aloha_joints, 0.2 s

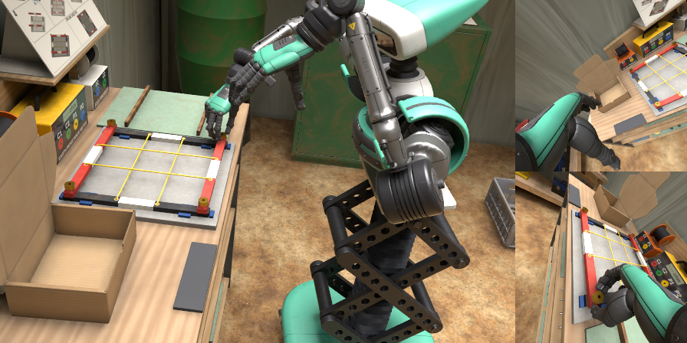R joints 125 67 -122 120 92 -42 3, 474 -166 922, 1 -1 -100, 66 75 0, 29, tips 15 25 124, 23 69 125, 6 69 125, -10 40 66, -22 39 59. L joints 118 67 -49 103 88 -114 34, 412 323 1268, 0 0 -100, -100 0 0, 96, tips 15 12 123, 21 -106 124, 4 -106 125, -13 -107 122, -28 -104 102. Torso joints 218. Base. Camera 519 1203 1701, -10 -83 -55, -99 6 9
[2.053, 1.163, -0.863, 1.805, 1.540, -1.996, 0.592, 1.00, 0.015, 0.012, 0.123, 0.021, -0.106, 0.124, 0.004, -0.106, 0.125, -0.013, -0.107, 0.122, -0.028, -0.104, 0.102, 2.179, 1.167, -2.123, 2.097, 1.613, -0.731, 0.046, 0.30, 0.015, 0.025, 0.124, 0.023, 0.069, 0.125, 0.006, 0.069, 0.125, -0.010, 0.040, 0.066, -0.022, 0.039, 0.059, 0.218, 0.000, 0.000, 0.000]

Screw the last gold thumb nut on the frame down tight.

[2.045, 1.174, -0.871, 1.815, 1.543, -1.984, 0.594, 1.00, 0.015, 0.012, 0.123, 0.021, -0.106, 0.124, 0.004, -0.106, 0.125, -0.013, -0.107, 0.122, -0.028, -0.104, 0.102, 1.941, 1.146, -1.882, 1.940, 1.936, -0.861, -0.558, 0.31, 0.015, 0.025, 0.124, 0.023, 0.069, 0.125, 0.006, 0.068, 0.125, -0.010, 0.040, 0.066, -0.021, 0.039, 0.059, 0.221, 0.000, 0.000, 0.000]
